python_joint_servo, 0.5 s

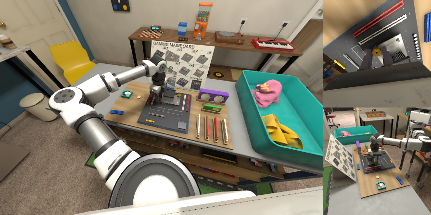R joints -49 97 88 108 83 90 68, 715 -44 886, 0 0 -100, 80 -60 -1, 28. Torso joints 584. Base. Camera 246 -9 1370, 63 -7 -77, -11 -99 0
arm.servo_j([-0.853, 1.690, 1.539, 1.884, 1.446, 1.569, 1.186])
arm.gripper.move(0.028)
torso.move(0.584)
base.move(0.000, 0.000, 0.000)

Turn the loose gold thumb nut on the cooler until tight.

arm.servo_j([-0.856, 1.719, 1.567, 1.884, 1.423, 1.531, 0.139])
torso.move(0.586)
